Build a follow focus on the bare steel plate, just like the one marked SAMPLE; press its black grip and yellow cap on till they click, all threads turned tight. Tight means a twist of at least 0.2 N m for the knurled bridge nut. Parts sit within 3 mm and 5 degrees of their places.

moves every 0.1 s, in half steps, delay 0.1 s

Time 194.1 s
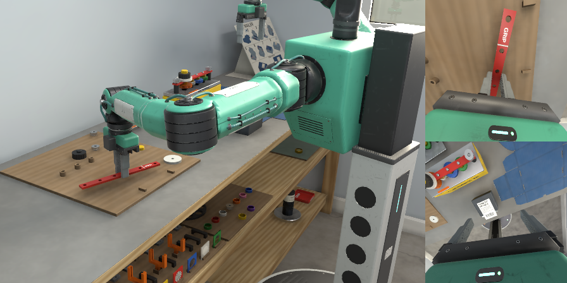C522 R536579695500600500569501572110e619539736 L440648556500600501569501427019e491582477

L494428599499422498500
L493434608500416500500
L494438609500412500500
Re497500500 L497438610502412499500e428488591
L495438611502412499500e433480595
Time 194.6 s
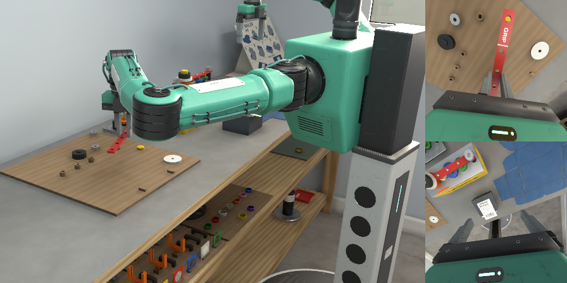C522 R536579695500600500569500572110e619539736 L438630584500600500600500496019e472583494

L493438610501412502500
L494440609500412500500
L494440609500412500500
L494438609501412502500e461470612
L494438609503414500500e471462609
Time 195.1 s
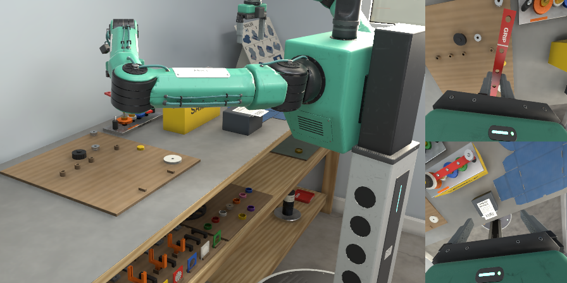C522 R536579695500600500569500572110e619538736 L435613615500600499569500572019e456577523

L496440608503414500500
L497446610500412500500
L495466611500412500500
L493488610501412502500
L493516608501412502500e503492608
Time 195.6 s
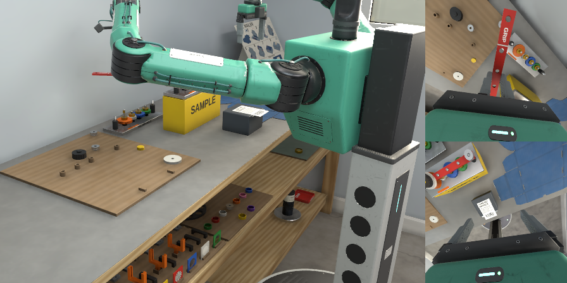C522 R536579695500600500569501572110e619539736 L433601645501600499493501600019e451568554

L495542606501414502500e508502604
L493564600501420502500e511518599
L494578592501426502500e514530592
L494582572501440502500e513536575
L495580551501456502500e512536553
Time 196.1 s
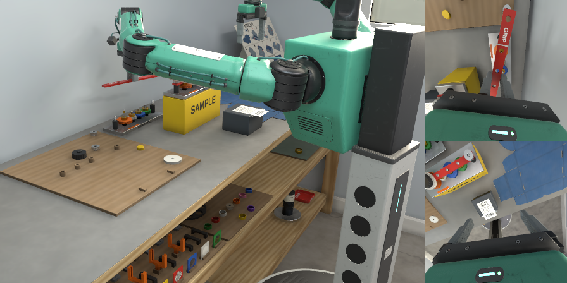C522 R536579695500600500569501572110e619538736 L431616673500600499426501567019e453569581

L498576531503472500500
L499570518503482500500
L500562507500490500500
L500548503
L500526500
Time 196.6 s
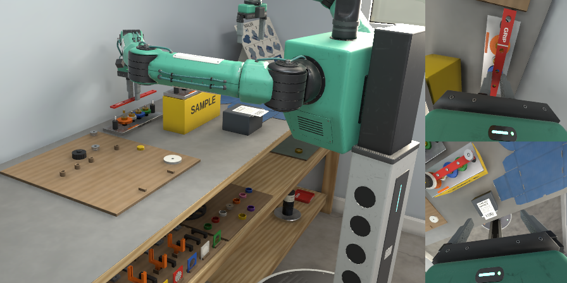C522 R536579695500600500569501572110e619539736 L430635681500600499413501550019e455579590

L503508498501500502500
hold
hold
hold
hold
hold
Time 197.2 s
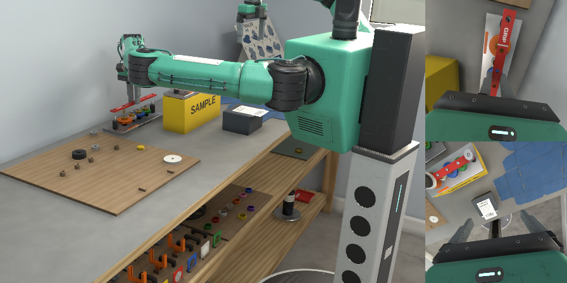C522 R536579695500600499569501572110e619539736 L430638681500600500413500550019e455581590

L500498497
hold
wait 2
L502500496
L501504494500498500500
L501506494
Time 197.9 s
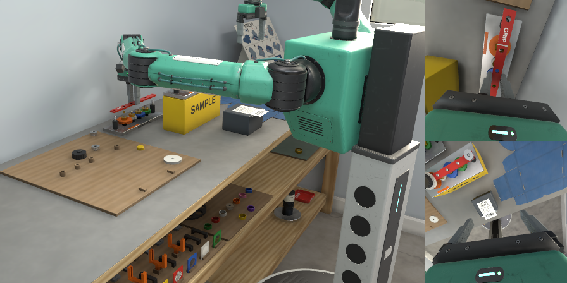C522 R536579695500600499569501572110e619539736 L430638680500600500413500550019e455581590

L500508497
L500508497
L502508499
L502508499
L503508498
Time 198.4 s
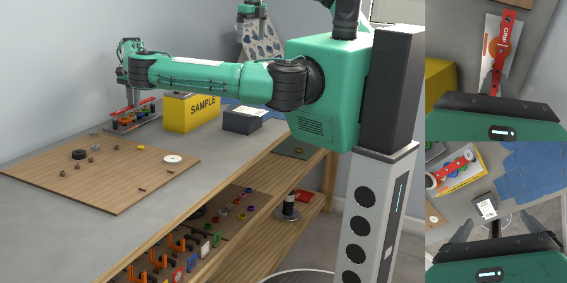C522 R536579695500600499569501572110e619539736 L430641680500600500413500549019e455582589

L503508498
L502508499
L500510497
L499512496
L499508496
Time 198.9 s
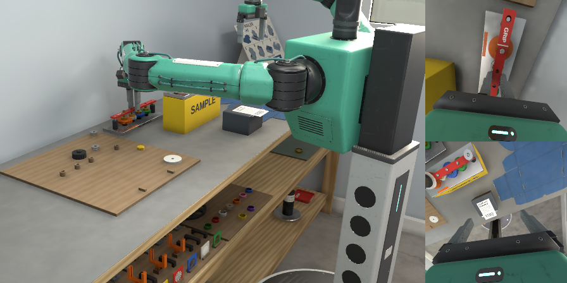C522 R536579695500600499570501572110e619539736 L430644680500600500413500549019e455584589

L500508497
L500508497
L499508496
L499510496
hold
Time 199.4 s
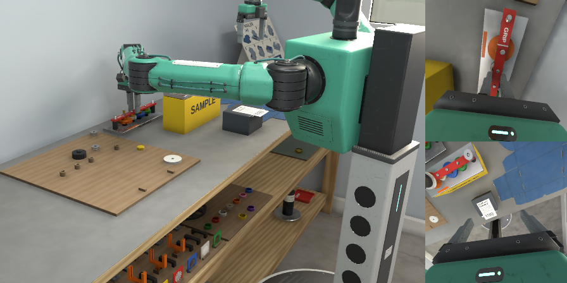C522 R536579695500600499569501572110e619539736 L430647680500600500413500549019e455585590

hold
L500498497500500500500
hold
hold
hold
L502498499
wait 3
L500498497500500500510
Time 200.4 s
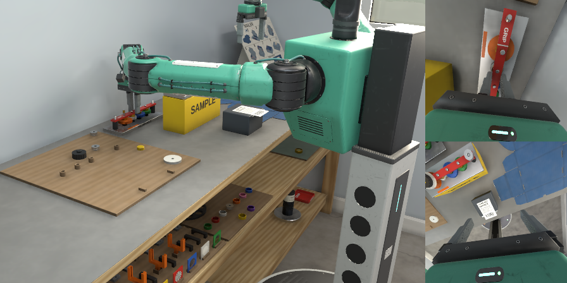C522 R536579695500600499569501572110e619539736 L430647680500600500413500549019e455586590

hold
hold
hold
L503496498
L502480496
L496460491
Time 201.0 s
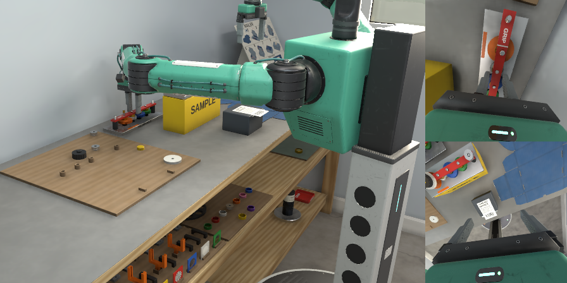C522 R536579695500600499569501572110e619539736 L430647680500600500413500549029e455586589

L481448472500494500500
L464446452500488500509
L451464434500486500500
L445486426500484500500e489494451
L441500421500484500500e489498451
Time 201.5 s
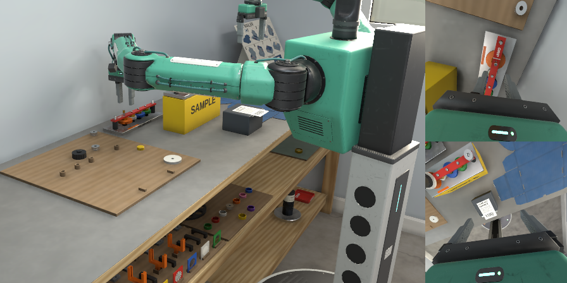C522 R536579695500600499569501572110e619539736 L423635670500600500410500543038e452581581

L441504421500484500500e491502454
L443510423500482500500e493504458
L443516427498482501500
L453524437498486501500
L466538451500490500500
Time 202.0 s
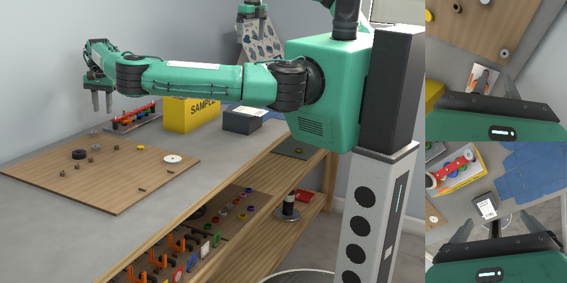C522 R536579695500600499569501572110e619539736 L406638649500600500404500527038e450581567

L478540471
L493538488501498502500
L500524497
hold
L503498500
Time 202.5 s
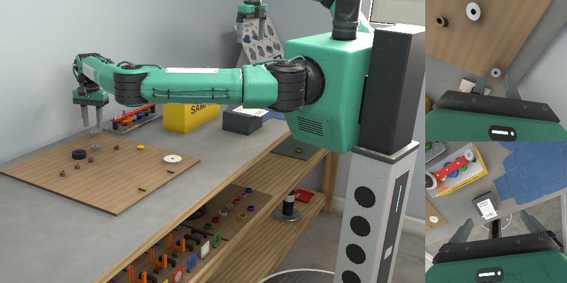C522 R536579695500600500569501572110e619539736 L400648642500600500403500522038e450586562

hold
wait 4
L504496502
hold
hold
hold
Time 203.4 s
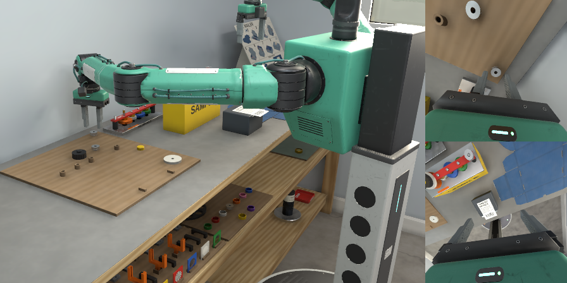C522 R536579695500600500569501572110e619539736 L400648642500600500403500522038e450586563

Re498492504 L503512498e501500512
L504526499
L504532499
L503528498
L502514499
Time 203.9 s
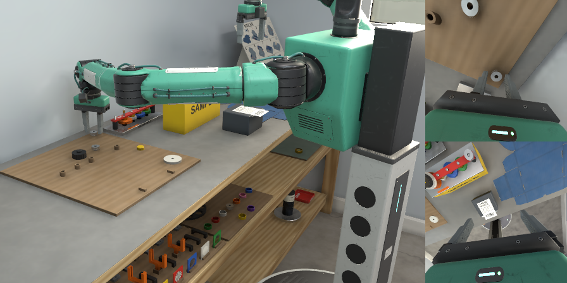C522 R536579695500600500570501572110e619537737 L401654642500600500403500522038e450588563

hold
hold
L503496500500500500462
hold
hold
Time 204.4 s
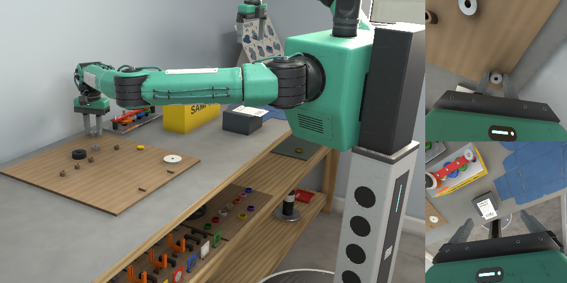C522 R536579695500600500569501572110e619537737 L401655642500600500403500522025e450589563

hold
L504494499
L506474501
L509452506
L526436518
Re494502499 L545434534e500470520
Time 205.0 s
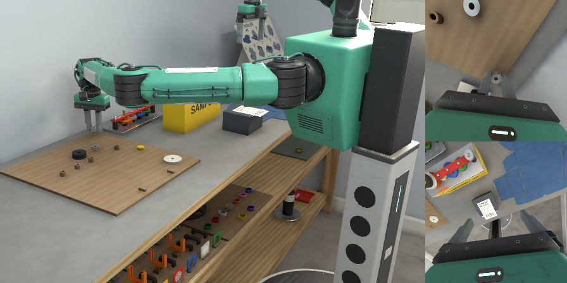C522 R536579695500600500569501572110e619537737 L401650643500600500403500522024e450587563

L557446547498498501500
L563464551
L550486540
L530502523
L514506509
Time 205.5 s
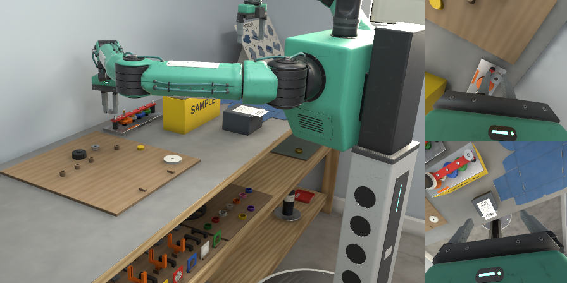C522 R536579695500600499569501572110e619537737 L415639654499600500402499522024e450582567

L507500502
hold
hold
hold
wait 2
L502498499
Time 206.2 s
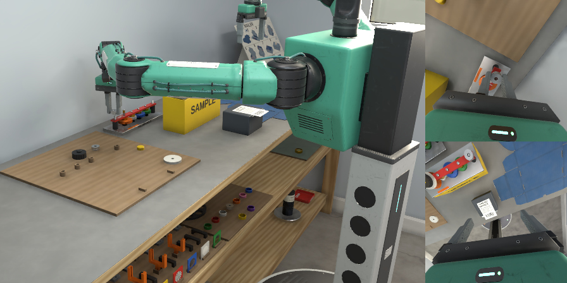C522 R536579695500600500569501572110e619537737 L416640656500600500402500522024e450582568

hold
L502498499
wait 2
L503500500
L504504502
L504508502
L503508500
L503506500
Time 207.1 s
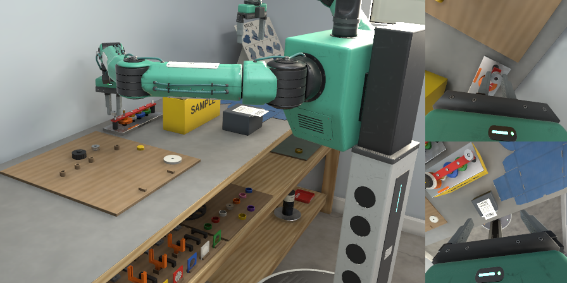C522 R536579695500600500569501572110e619537737 L416641656500600500402500522024e450583569

L504506499
L503510498
L502510499
L502506499
hold
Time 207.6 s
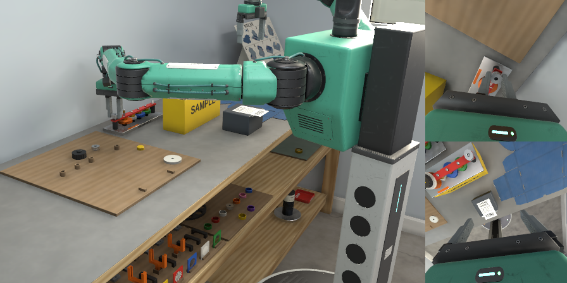C522 R536579695500600500570501572110e619537737 L417644656500600500402500522024e450584569

hold
hold
L500502497500544500500e501498504
L500502497500590500500
L500502497500606500500
L500502497500606500500e500498507
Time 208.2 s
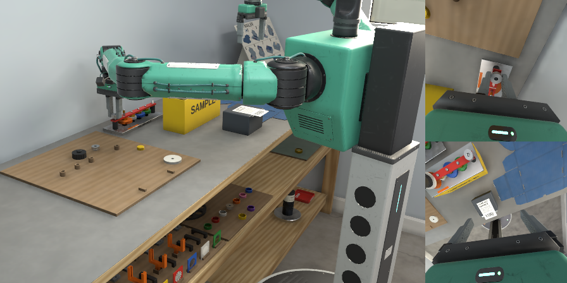C522 R536579695500600499569501572110e619537737 L417644656500600500415500552024e450584569

L502502496498606501500
L502502496498606501500
L502502496500606500500
L502502496500608500500e501500504
L502502496498608501500
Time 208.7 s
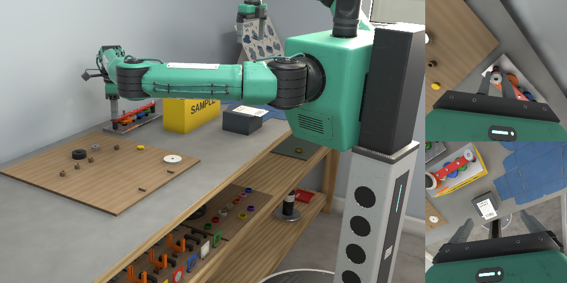C522 R536579695500600499569501572110e619537737 L417644656500600500499500600024e450584569

L502502496500606503500
L499502496500606500500e500502507
L499502496498608501500
L499502496498606501500
L499502496498606501500e502504503
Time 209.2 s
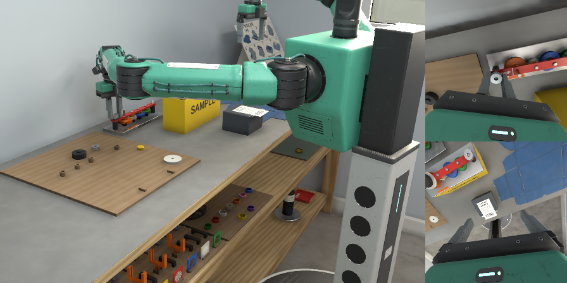C522 R536579695500600499569501572110e619538736 L417644656500600500585500553024e450584569

L499502496500606503500
L499502496500608503500e501498502
L499502496498608501500
L499502496498606501500
L499502496500606503500e499500508
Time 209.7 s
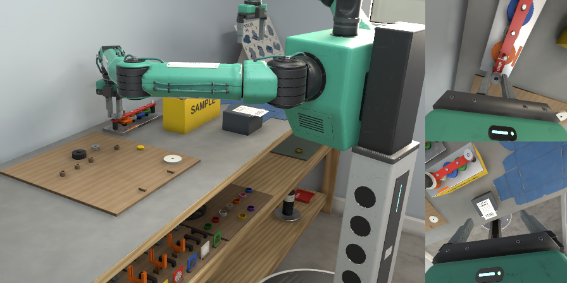C522 R536579695500600500570501572110e619537737 L417644656500600500590500456024e450584569

L499502496500602503500
L499502496500582500500
L499502496500560500510
L499502496501532502500
hold
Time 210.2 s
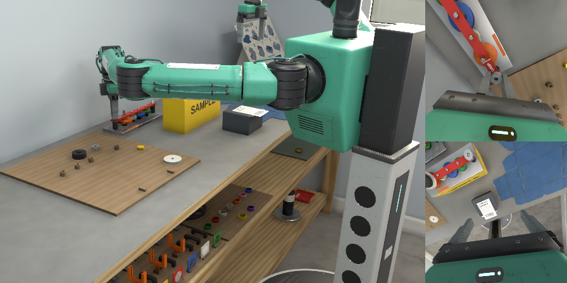C522 R536579695500600499569501572110e619538736 L417644656500600500529500404030e450584569

L503498500500502500500
L503496500498494501500
L503494500500456500500e500492510
L504492499500414500500
L503492498500396500500
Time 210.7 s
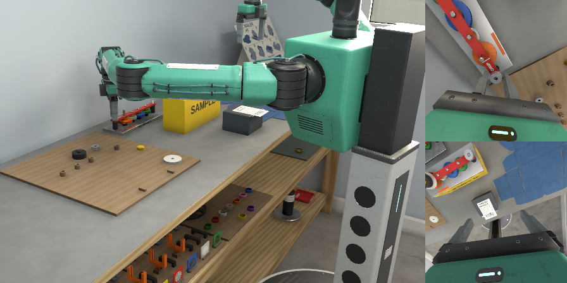C522 R536579695500600500569501572110e619538736 L416644656500600500538500408034e450583568

L503496500500394500500
L502498499500396500500e500498510
L502498499500396500500
L503496500502394499500
L503498500502394499500
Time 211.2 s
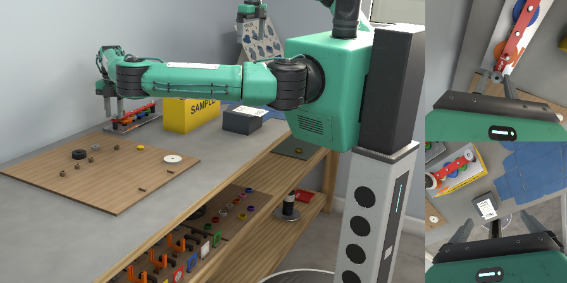C522 R536579695500600500569501572110e619538736 L416644656499600500598501483034e450583568

L503498498499394498500e502500506
L503498498499394498500
L503496500500394500500
L502498499500396500500e500500510
L502498499500396500500
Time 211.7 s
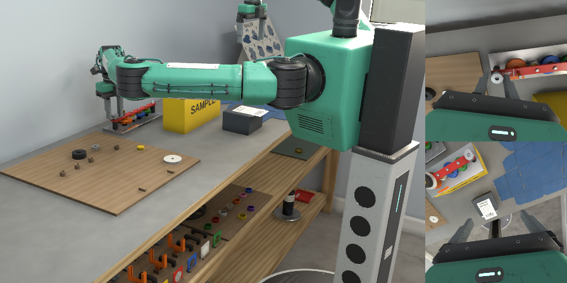C522 R536579695500600500570501572110e619537736 L416644656500600500566500575034e450584569

L502498499502394499500
L504498499502394499500e501504504
L502498499500394500500
L502498499500394500500e500496507
L503498500500394500500
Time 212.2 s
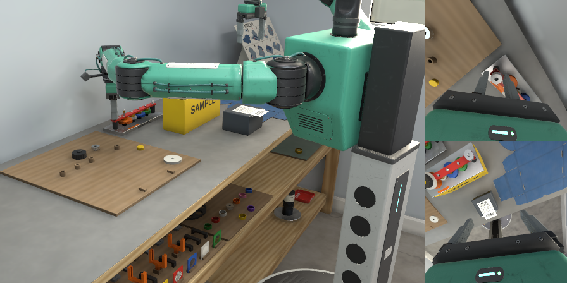C522 R536579695500600500569501572110e619537737 L416643656500600500472500596034e450584569

L503496500500396500500
L503498498500400500500
L502498499500418500500e500500510
L502498499500442500465
L502496499500470500500
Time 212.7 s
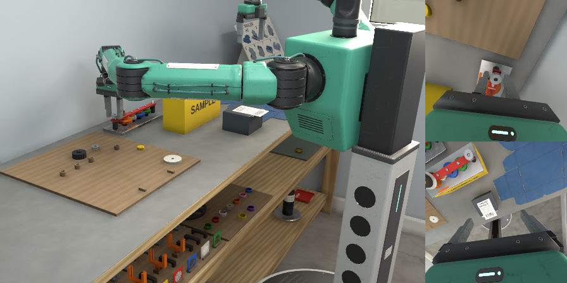C522 R536579695500600500569501572110e619538736 L416644656500600500406500535034e450584569

hold
hold
L502496499501508502500
L502498499501544502500
L502498499500586500500e500498510
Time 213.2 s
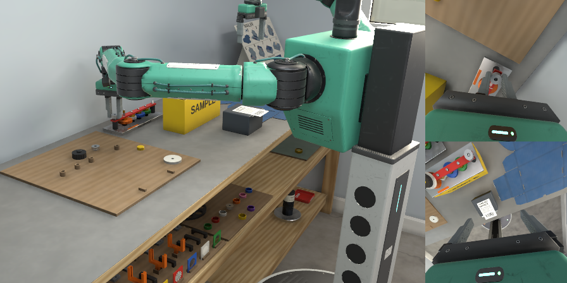C522 R536579695500600500569501572110e619538736 L417644656500600500403500524025e450584568

L502498499500604500500
L502498499501604502500
L502498499501604502500
L503498498500606500500e502500506
L503498498498606501500
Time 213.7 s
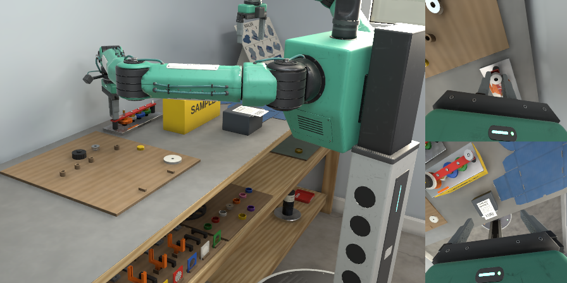C522 R536579695500600499569501572110e619538736 L416644656500600500460500592025e450584568

L503498498500606503500
L503498498500606500500e500500510
L505498496500606500500
L504498495500606500500
L504498495498606501500e500500510
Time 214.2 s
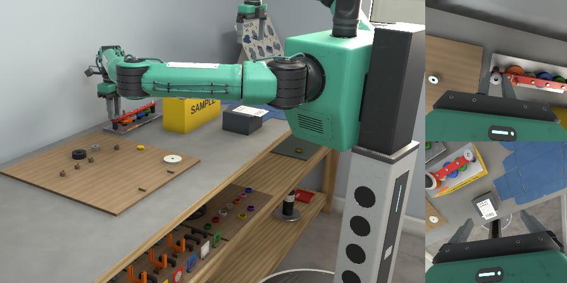C522 R536579695500600499570501572110e619538737 L416644656500600500557500582025e450584569

L504498495498606501500
L502498493498606501500
L501498494498604501500e500500510
L501498494498604501500
L501498494498606501500
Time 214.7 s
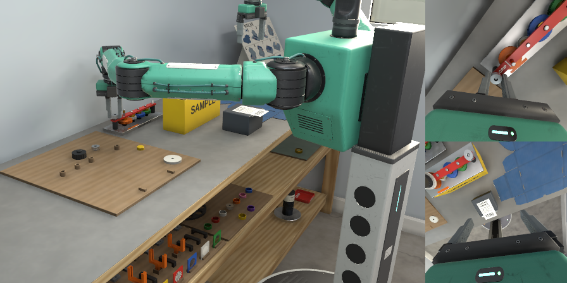C522 R536579695500600499570501572110e619538736 L417644657500600500600500495025e450584569

L501498494498606501500e502498503
L499498496501604502500
L498498494501600502500
L498498494500582503500
L499498496500558503510e501496504
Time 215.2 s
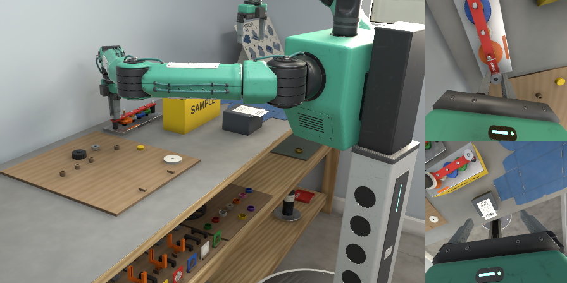C522 R536579695500600500569501572110e619537737 L417644656501600501550500413025e450584569

L499498496500530503500
hold
hold
L500496500500500500500
hold
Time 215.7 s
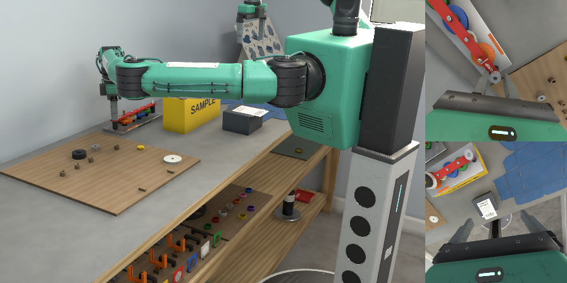C522 R536579695500600500569501572110e619537737 L416644656500600500525500403035e450583568

L503496500
hold
hold
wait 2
L503498498500456500500
L503498498500410500500
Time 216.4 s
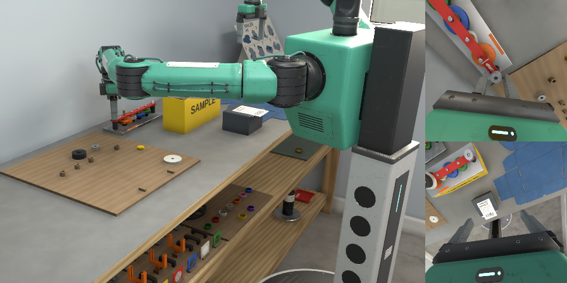C522 R536579695500600500569501572110e619537737 L416644656500600500525500403035e450583569

L502498499500394500500e500500510
L503498500500394500500
L503496500500394500500
L502498499502396499500e500504507
L502498499502396499500
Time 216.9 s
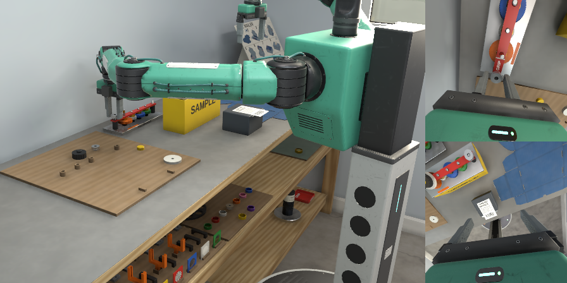C522 R536579695500600499570501572110e619537737 L416644656499600500593500464035e450584569

L503498498499394498500e502500506
L503498498499394498500
L503496500500394500500
L503498500500394500500e502502506
L502498499502394499500
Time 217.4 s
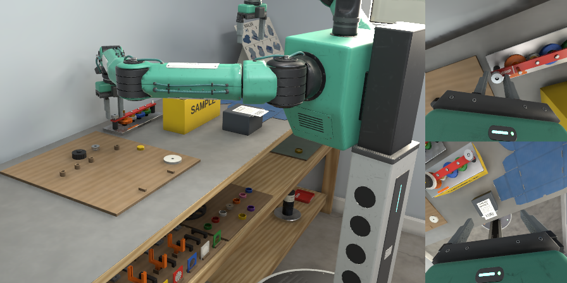C522 R536579695500600500570501572110e619537737 L416644656500600500580500560035e450584569

L502498499502396499500e501500504
L503500498500396500500
L503496500500394500500
L503496500500394500500e502500506
L502498499500394500500
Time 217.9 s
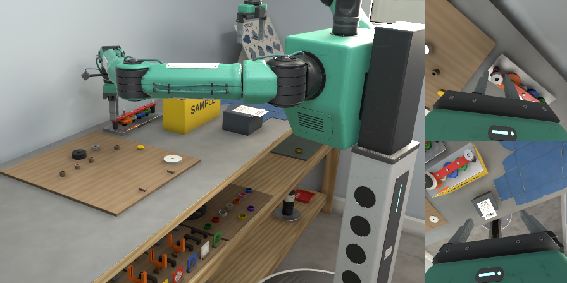C522 R536579695500600500570501572110e619537737 L416644656500600500492500600035e450584568

L502498499502394499500
L502498499502394499500e501500504
L502498499500398500500
L504496499500418500500
L504498499500444500465
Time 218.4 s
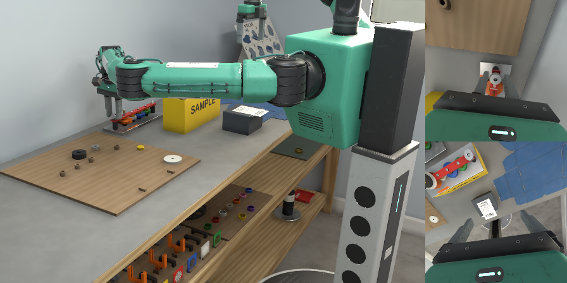C522 R536579695500600500570501572110e619536737 L416644656500600500411500546035e450584568

L502498499500470500500
hold
hold
L502498499500508500500
L502498499500546500500e500498507
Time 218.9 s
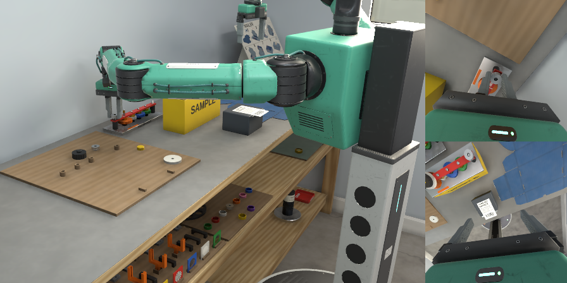C522 R536579695500600500569501572110e619536737 L417644656500600500402500521025e450585568

L502498499500586500500
L502498499500602500500
L502498499500604500500e502500506
L502498499500606500500
L503498498501606502500e499496508
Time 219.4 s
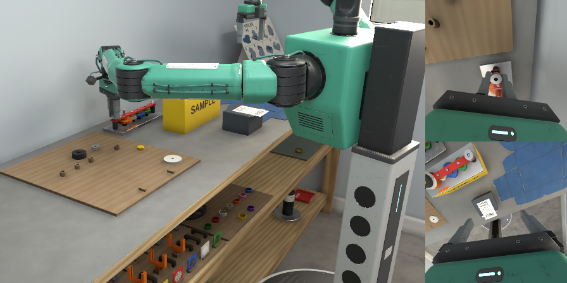C522 R536579695500600500569501572110e619536737 L416644656500600500442500582025e450584569

L503498498501606502500
L503498498498606501500
L503498498498606501500
L503498498500606500500e502500506
L504498495500606500500
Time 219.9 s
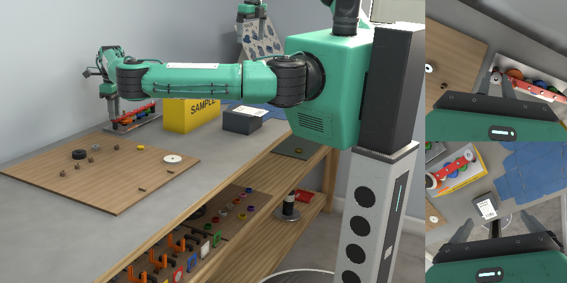C522 R536579695500600499570501572110e619537737 L416644656500600500539500592025e450584569

L504498495498604501500
L504498495498604501500e500498507
L501498494498606501500
L501498494498606501500
L501498494500606503500e501498502
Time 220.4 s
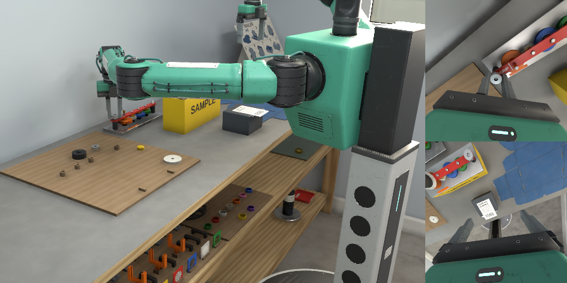C522 R536579695500600499570501572110e619537737 L417644657500600500599500515025e450584569

L501498494500606503500
L501498494498606501500
L498498494498606501500e502502506
L498498494500600503500
L498498494500580503500
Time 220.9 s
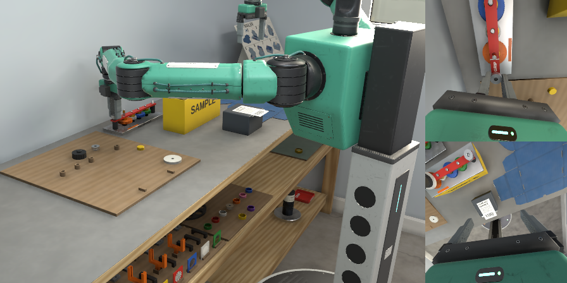C522 R536579695500600499569501572110e619536737 L417644656501600500565500424025e450584569

L498498494500558503510e499498508
L499498496500530500500
L500498497500508500500
hold
L503496500501492502500
